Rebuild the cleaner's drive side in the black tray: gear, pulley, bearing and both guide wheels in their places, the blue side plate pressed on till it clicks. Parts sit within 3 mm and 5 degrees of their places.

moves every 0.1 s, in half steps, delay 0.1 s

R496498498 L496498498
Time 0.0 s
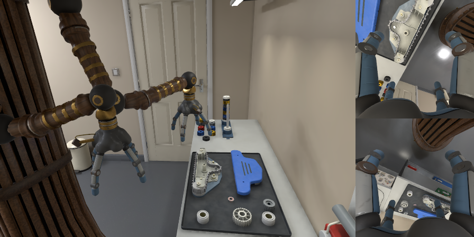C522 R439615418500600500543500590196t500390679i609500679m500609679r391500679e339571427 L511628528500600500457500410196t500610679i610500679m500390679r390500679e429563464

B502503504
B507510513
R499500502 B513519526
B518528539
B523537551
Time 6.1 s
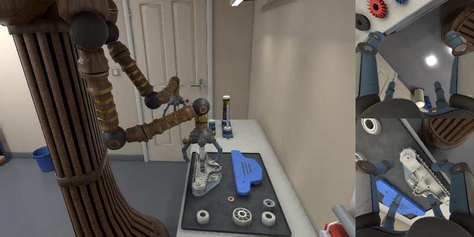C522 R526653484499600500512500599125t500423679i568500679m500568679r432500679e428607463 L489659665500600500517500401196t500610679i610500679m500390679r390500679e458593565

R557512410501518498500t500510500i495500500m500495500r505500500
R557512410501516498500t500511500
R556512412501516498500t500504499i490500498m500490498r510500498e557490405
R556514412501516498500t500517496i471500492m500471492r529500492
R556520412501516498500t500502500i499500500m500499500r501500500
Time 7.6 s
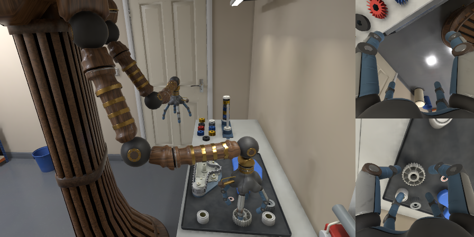C522 R560676433500600500543500590102t500439679i560500679m500560679r440500679e456599424 L489659664500600500517500401196t500610679i610500679m500390679r390500679e458593565

hold
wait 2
R497496501
hold
hold
R497498501
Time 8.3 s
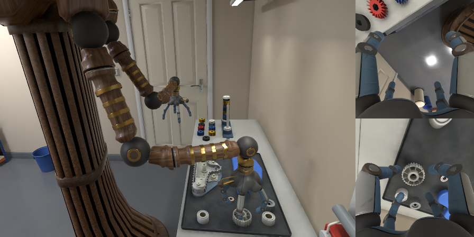C522 R560676433500600500543500590102t500439679i560500679m500560679r440500679e456599425 L489659664500600500517500401196t500610679i610500679m500390679r390500679e458593565

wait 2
R496506498t500505500i495500500m500495500r505500500e507496490
R496516496
R493528492t500505500i495500500m500495500r505500500
R493536492t500505500i495500500m500495500r505500500
R496530496t500505500i495500500m500495500r505500500
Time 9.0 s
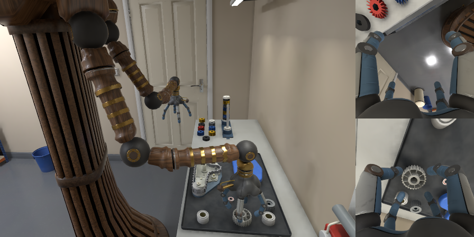C522 R559681432500600500543500590091t500445679i555500679m500555679r445500679e456599424 L489659664500600500517500401196t500610679i610500679m500390679r390500679e458593565

R496518498t500505500i495500500m500495500r505500500
R497508501t500505500i495500500m500495500r505500500
Rt500505500i495500500m500495500r505500500
Rt500505500i495500500m500495500r505500500
Rt500505500i495500500m500495500r505500500
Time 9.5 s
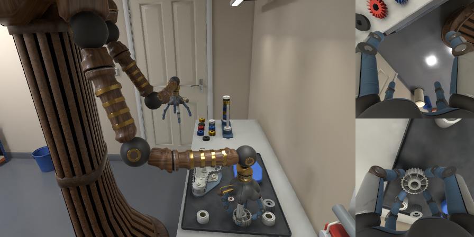C522 R559685431500600500543500590076t500453679i548500679m500548679r452500679e456599424 L489659664500600500517500401196t500610679i610500679m500390679r390500679e458593565

Rt500501500i495500500m500499500r505500500
Rt500503498i495500498m500495498r505500498
Rt500509496i487500495m500486495r513500495
R498498499t500515495i479500492m500478492r521500492
R498490499t500516495i478500492m500477492r522500492
R498480499t500515495m500478492
R497464501
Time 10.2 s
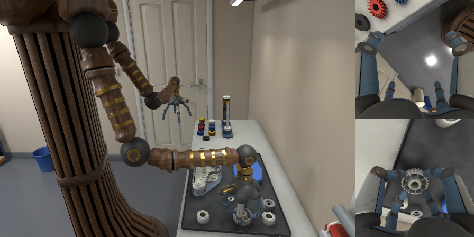C522 R559683431500600500543500590070t500456678i545500678m500545678r455500678e456599424 L489659664500600500517500401196t500610679i610500679m500390679r390500679e458593565

R496450503
R495434506499502502500
R492428516499506502500
R482438540500510500500
R474456565500512500500
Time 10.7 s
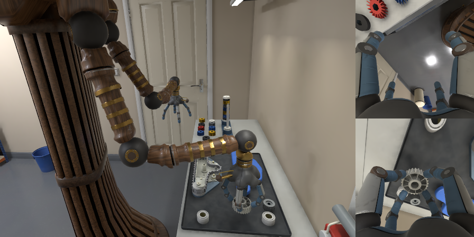C522 R558668434500600500546500589070t500456678i545500678m500545678r455500678e454600425 L489659664500600500517500401196t500610679i610500679m500390679r390500679e458593565

R467478584500514500500e486510531
R464492594500516500500
R463500596499518502500
R462504597501518503500
R460504596502516501500
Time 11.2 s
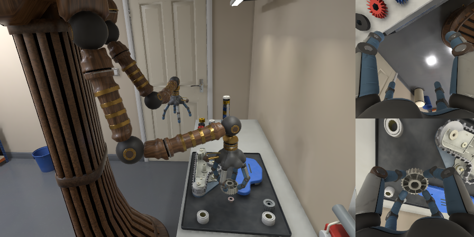C522 R549664459500600499559501581070t500456678i545500678m500545678r455500678e448604436 L489659664500600500517500401196t500610679i610500679m500390679r390500679e458593565

R461504595500516500500
R461502595500516500500
R461502595502516501500
R463504596502516501500
R463504596501516498500e506500510
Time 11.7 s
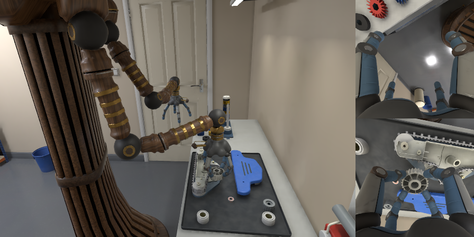C522 R539665485499600500571501570070t500456678i545500678m500545678r455500678e443606447 L489659665500600500517500401196t500610679i610500679m500390679r390500679e458593565

R464504594501516498500
R464502589502514501500
R466502581502510501500
R473502567
R482500545
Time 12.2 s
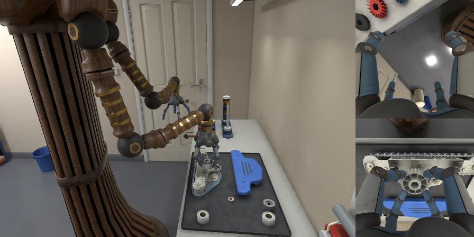C522 R530666510500600499580501561070t500456678i545500678m500545678r455500678e445605450 L489659665500600500517500401196t500610679i610500679m500390679r390500679e458593565

R487498525
R493500510
hold
R499498497
hold
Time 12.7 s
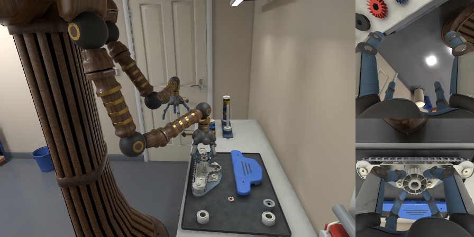C522 R528666516500600499579501561070t500456678i545500678m500545678r455500678e447605450 L489659665500600500517500401196t500610679i610500679m500390679r390500679e458593565

hold
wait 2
R498498495
hold
R499500497500502500500
hold
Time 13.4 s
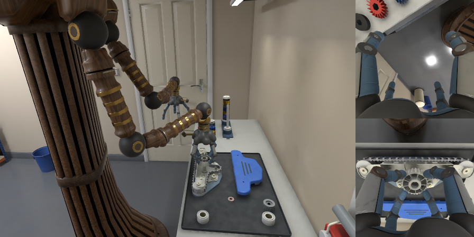C522 R528666515500600500580500561070t500456678i545500678m500545678r455500678e447605450 L489659665500600500517500401196t500610679i610500679m500390679r390500679e458593565

hold
R496502498
R496506496
R496512496
R497514496i478501492m499479492r522499492
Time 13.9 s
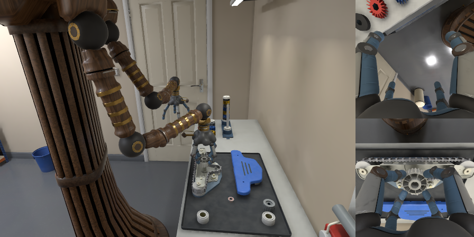C522 R528668515500600500580500560070t500456678i545500678m500545678r455500678e447605450 L489659665500600500517500401196t500610679i610500679m500390679r390500679e458593565

R499520497
R499526497
R499528497
R499526497
R499520497
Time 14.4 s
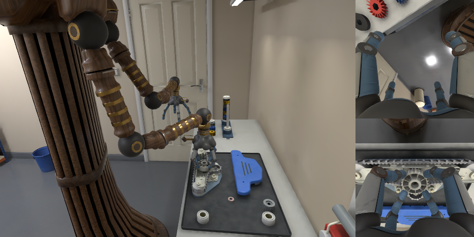C522 R528675515499600500580501560070t500456678i545500678m500545678r455500678e446605451 L489659665500600500517500401196t500610679i610500679m500390679r390500679e458593565

R499514497
R499508497
hold
hold
hold
R499496497t500507498i489500497m500489497r511500497
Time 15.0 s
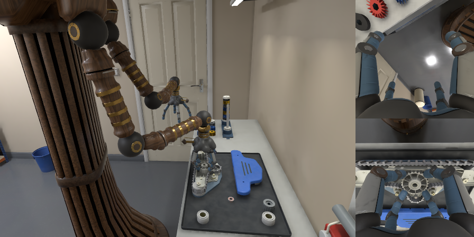C522 R528677515500600500580501560070t500456678i545500678m500545678r455500678e446605451 L489659665500600500517500401196t500610679i610500679m500390679r390500679e458593565

R499494497t500501500i499500500m500499500r501500500
R499484497t500499500i501500500m500501500r499500500
R499474497
R504460493e514496489
R511452483500496500500e522496484
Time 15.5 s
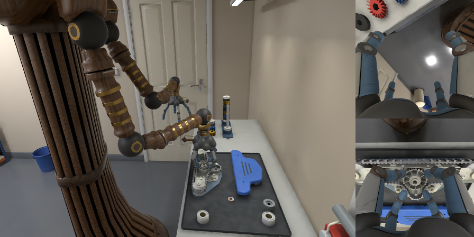C522 R529672515500600500580500560072t500455679i546500679m500546678r454500679e446605451 L489659665500600500517500401196t500610679i610500679m500390679r390500679e458593565

R530460463500488500500t500499500i501500500r499500500e530494477
R546474445500480500500e538490470
R555488436500472500500
R555496436500466500500
R555500436500464500500
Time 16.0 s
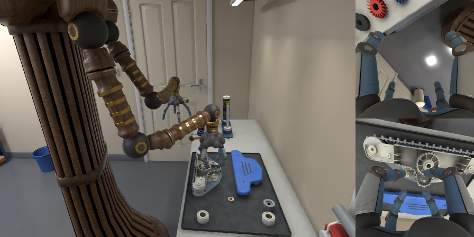C522 R540666503500600500568500574073t500454679i547500679m500546678r454500679e452604445 L489659665500600500517500401196t500610679i610500679m500390679r390500679e458593565

R555500436500462500500
R555500436500462500500
R554500438500464500500
R555500436500464500500e552470455
R557500437500464500500e553468453
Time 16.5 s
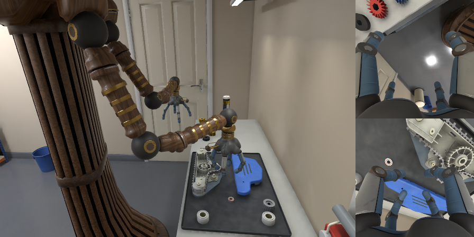C522 R555666485500600500537501593073t500454679i547500679m500546678r453500679e464599434 L489659664500600500517500401196t500610679i610500679m500390679r390500679e458593565

R554500438500464500500e550468458
R554500438501464498500
R557500437501464498500
R556500438501464498500
R554502438501464498500
